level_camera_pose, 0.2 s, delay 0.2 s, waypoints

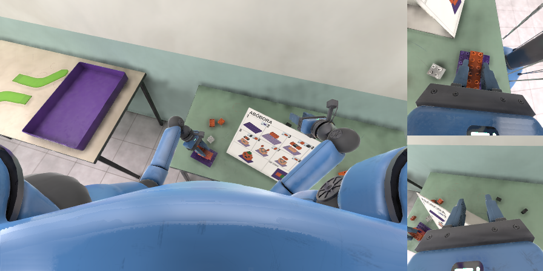R 400 593 357, -6 65 76, 100 0 8, 46. L 4 823 281, 58 74 -33, -49 0 -87, 31. Base. Camera 891, 0 91 41, 100 0 0
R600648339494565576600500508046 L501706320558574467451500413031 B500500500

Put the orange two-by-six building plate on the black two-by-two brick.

R600648339494566575600500508046 L502711320557575467451499413000
